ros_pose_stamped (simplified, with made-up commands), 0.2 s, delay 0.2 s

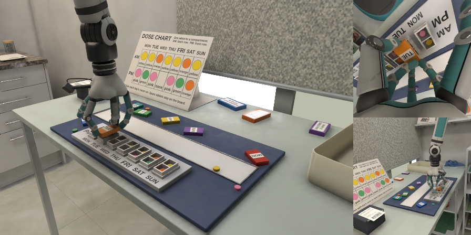R 460 156 71, 2 -1 -100, 99 11 2, 49, tips 0 -54 147, 111 -36 130, 12 17 147, -14 17 146, 6 2 134. Base. Camera 151 -469 383, 61 69 -40, 75 -66 -1
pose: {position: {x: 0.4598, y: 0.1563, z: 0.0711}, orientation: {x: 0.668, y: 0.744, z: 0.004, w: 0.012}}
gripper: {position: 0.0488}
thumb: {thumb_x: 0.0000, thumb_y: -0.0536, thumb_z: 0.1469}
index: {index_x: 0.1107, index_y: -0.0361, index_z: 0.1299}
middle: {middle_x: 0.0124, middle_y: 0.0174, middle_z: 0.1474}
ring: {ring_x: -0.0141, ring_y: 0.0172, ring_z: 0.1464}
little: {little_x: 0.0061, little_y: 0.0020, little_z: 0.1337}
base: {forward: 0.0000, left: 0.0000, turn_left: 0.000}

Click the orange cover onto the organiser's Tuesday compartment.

pose: {position: {x: 0.4597, y: 0.1601, z: 0.0660}, orientation: {x: 0.667, y: 0.745, z: 0.007, w: 0.008}}
gripper: {position: 0.0336}
thumb: {thumb_x: 0.0000, thumb_y: -0.0458, thumb_z: 0.1461}
index: {index_x: 0.1114, index_y: -0.0364, index_z: 0.1291}
middle: {middle_x: 0.0120, middle_y: 0.0116, middle_z: 0.1454}
ring: {ring_x: -0.0137, ring_y: 0.0137, ring_z: 0.1453}
little: {little_x: 0.0064, little_y: 0.0016, little_z: 0.1335}
base: {forward: -0.0002, left: -0.0002, turn_left: 0.000}
